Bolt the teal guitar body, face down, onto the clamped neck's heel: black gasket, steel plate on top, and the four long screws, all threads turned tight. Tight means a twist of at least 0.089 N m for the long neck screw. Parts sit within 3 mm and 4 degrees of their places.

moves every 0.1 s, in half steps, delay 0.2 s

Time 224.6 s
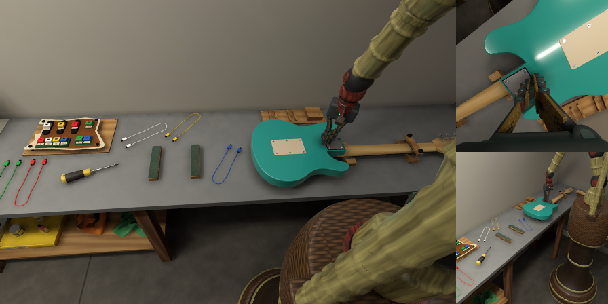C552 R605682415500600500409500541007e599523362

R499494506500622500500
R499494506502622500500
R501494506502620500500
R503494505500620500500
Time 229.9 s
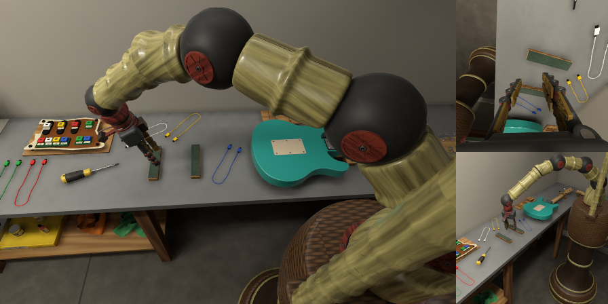C552 R441673385524596511461500592050e502548335

hold
hold
R504498499
R506498499
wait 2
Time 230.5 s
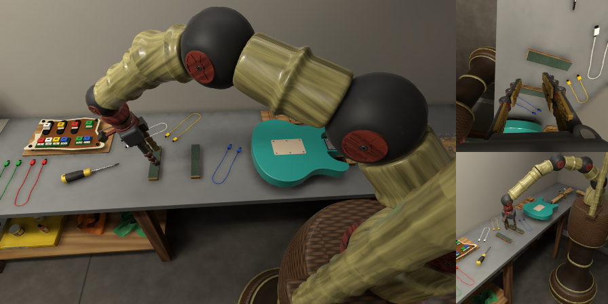C552 R441673385524597511461500592050e502548335

hold
B500501500
B500506500
B500513500
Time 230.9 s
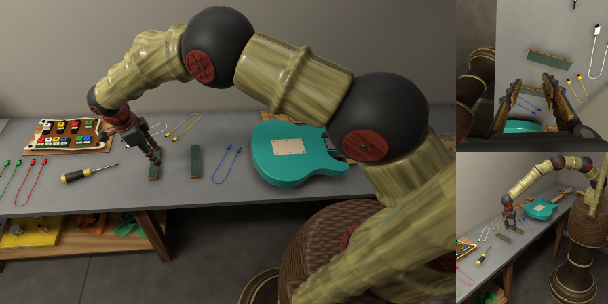C552 R442674385524597511461500592050e502547335

B500519500
B499525500
B499531501
B499537501
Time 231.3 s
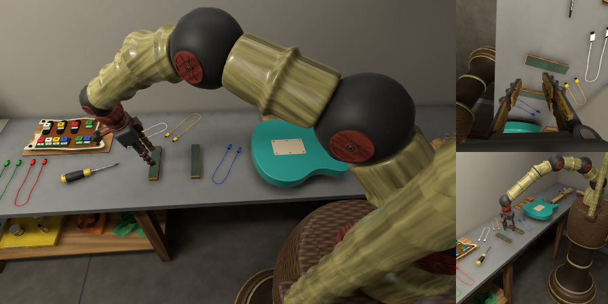C552 R436674384524597510461500592050e497548335

B499541501
B499544500
B500546500
B500549501
